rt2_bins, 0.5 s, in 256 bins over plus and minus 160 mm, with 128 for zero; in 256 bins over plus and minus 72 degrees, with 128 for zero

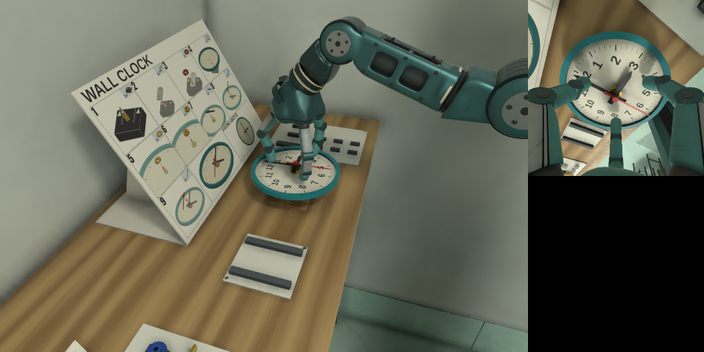R 399 368 935, -1 0 -100, -53 -85 1, 82, tips 0 -48 153, 43 25 152, -43 25 152. Base. Camera -207 576 1354, 79 -19 -58, -24 -97 -2

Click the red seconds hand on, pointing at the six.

0 120 117 161 134 119 148 113 128 127 128 128 128 128 128 128 128 128 128 128
